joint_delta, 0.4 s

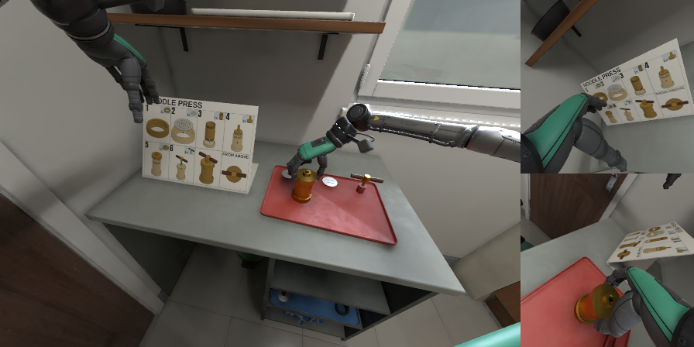R joints 115 60 -114 84 -47 61 114, 548 -264 96, 1 1 -100, 26 97 1, 60, tips 12 8 124, 25 82 125, 7 83 124, -10 43 56, -22 41 51. L joints 103 36 -60 91 63 -98 46, 587 139 318, 0 0 -100, -100 0 0, 96, tips 15 12 123, 21 -106 124, 4 -106 125, -13 -107 122, -28 -104 102. Torso joints 211. Base. Camera 159 -18 451, 76 -18 -63, -21 -98 4

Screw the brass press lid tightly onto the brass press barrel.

R501507500510490483525485t508542491i497478496m499480495r500500499l501499501 L501497499495499501498500 B500500500
